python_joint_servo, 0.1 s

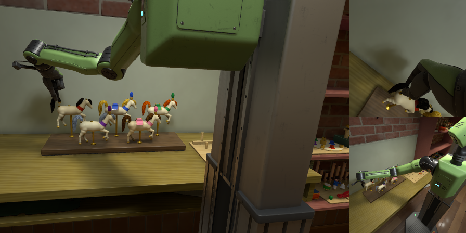R joints 24 50 67 -94 66, 423 -659 202, -20 -10 -97, -3 -99 11, 1, tips 16 35 124, 16 58 125, 7 45 63, -10 43 55. Torso joints 811. Base. Camera 168 446 412, -22 -94 -25, -98 21 7
arm.servo_j([0.416, 0.866, 1.167, -1.634, 1.151])
arm.gripper.move(0.001)
arm.move_thumb(0.016, 0.035, 0.124)
arm.move_index(0.016, 0.058, 0.125)
arm.move_middle(0.007, 0.045, 0.063)
arm.move_ring(-0.010, 0.043, 0.055)
torso.move(0.811)
base.move(0.000, 0.000, 0.000)

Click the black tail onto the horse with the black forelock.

arm.servo_j([0.410, 0.858, 1.156, -1.617, 1.154])
arm.gripper.move(0.000)
arm.move_thumb(0.018, 0.045, 0.121)
arm.move_index(0.018, 0.048, 0.122)
